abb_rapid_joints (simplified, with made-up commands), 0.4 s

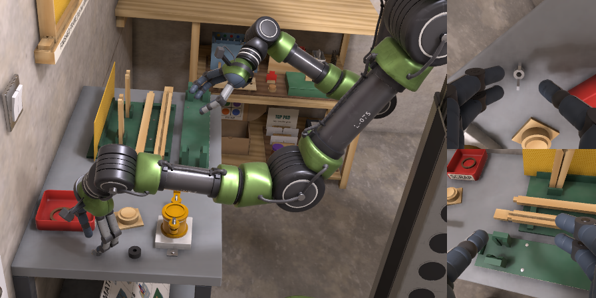R joints -1 -9 127 56 -89 61, 508 -82 182, 70 32 -64, 41 -91 0, 70, tips 0 -44 146, 12 43 146, -12 42 147. L joints 16 23 78 30 -73 130, 645 327 45, 0 0 -100, 85 -53 0, 36, tips 0 27 145, 12 -26 146, -12 -26 147. Torso joints 714. Base. Camera 301 1189 920, 9 -82 -57, -98 -16 8
T_ROB_R: MoveAbsJ [-0.6,-9.1,126.8,55.7,-88.9,61.1], v10, fine, tool0;
T_ROB_R: g_MoveTo 69.5;
T_ROB_R: Set_thumb [0.0,-44.0,145.7];
T_ROB_R: Set_index [11.5,42.7,146.5];
T_ROB_R: Set_middle [-11.5,42.5,146.5];
T_ROB_L: MoveAbsJ [16.0,22.6,77.9,30.0,-73.3,130.4], v10, fine, tool0;
T_ROB_L: g_MoveTo 35.5;
T_ROB_L: Set_thumb [0.0,26.9,145.1];
T_ROB_L: Set_index [11.5,-25.6,146.2];
T_ROB_L: Set_middle [-11.5,-25.8,146.6];
Set_torso [713.6];
Set_base [0.0,0.0,0.0];

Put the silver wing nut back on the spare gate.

T_ROB_R: g_MoveTo 69.7;
T_ROB_R: Set_thumb [0.0,-44.6,145.7];
T_ROB_R: Set_index [11.5,43.3,146.4];
T_ROB_R: Set_middle [-11.5,42.8,146.5];
T_ROB_L: MoveAbsJ [15.8,22.4,73.4,30.2,-69.1,128.6], v80, fine, tool0;
T_ROB_L: g_MoveTo 24.0;
T_ROB_L: Set_thumb [0.0,17.8,143.1];
T_ROB_L: Set_index [11.5,-18.6,145.2];
T_ROB_L: Set_middle [-11.5,-18.0,145.5];
Set_base [0.1,0.1,0.0];
